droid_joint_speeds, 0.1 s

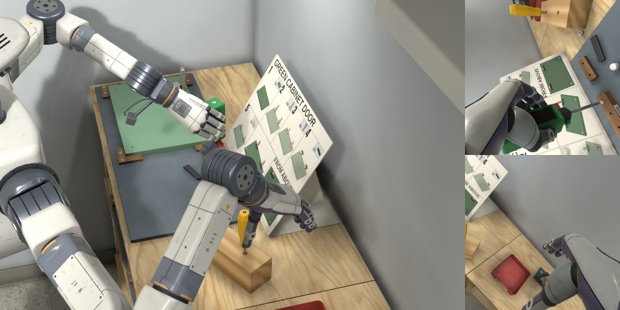R joints 9 83 27 115 84 -92 22, 435 -448 345, 0 0 -100, 100 0 0, 96, tips 15 -12 123, 21 106 124, 4 106 125, -13 107 122, -28 104 102. L joints 97 44 -106 113 48 -35 -11, 597 79 189, 73 9 -68, -6 100 7, 36, tips 17 -20 124, 20 -71 125, 4 -70 125, -12 -68 121, -28 -66 109. Torso joints 700. Base. Camera -156 -1297 1328, 40 68 -61, 86 -51 0

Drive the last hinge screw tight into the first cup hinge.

[0.00, 0.00, 0.00, 0.00, 0.00, 0.00, 0.00, 0.00, 0.000, 0.000, 0.000, 0.000, 0.000, 0.000, 0.000, 0.000, 0.000, 0.000, 0.000, 0.000, 0.000, 0.000, 0.000, 0.07, 0.01, 0.01, 0.02, 0.10, -0.02, -0.05, 0.78, 0.000, 0.000, 0.000, 0.000, 0.000, 0.000, 0.000, 0.000, 0.000, 0.000, 0.000, 0.000, 0.000, 0.000, 0.000, 0.000, 0.000, 0.000, 0.00]
